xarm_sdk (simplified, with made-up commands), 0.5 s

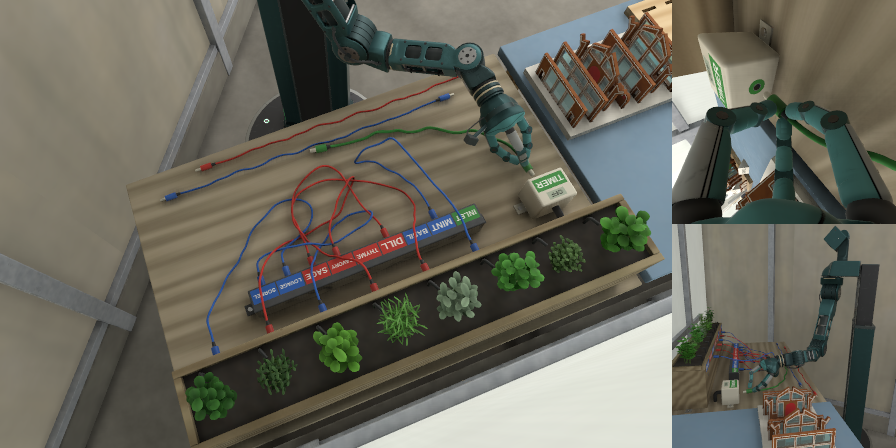R 362 536 43, 48 55 -68, -78 -8 -62, 11, tips 0 -18 152, 10 6 153, -10 6 153. Base. Camera 938 197 1057, -36 -6 -93, -6 100 -4
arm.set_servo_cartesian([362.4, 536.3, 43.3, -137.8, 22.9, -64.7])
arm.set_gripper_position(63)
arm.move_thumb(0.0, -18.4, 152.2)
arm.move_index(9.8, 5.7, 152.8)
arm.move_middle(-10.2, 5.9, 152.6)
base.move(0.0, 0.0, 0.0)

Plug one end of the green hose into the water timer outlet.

arm.set_servo_cartesian([375.1, 547.8, 43.7, -136.9, 27.1, -69.1])
arm.set_gripper_position(0)
arm.move_thumb(0.0, -18.5, 152.7)
arm.move_index(-4.6, -2.1, 144.1)
arm.move_middle(3.4, -2.0, 145.0)
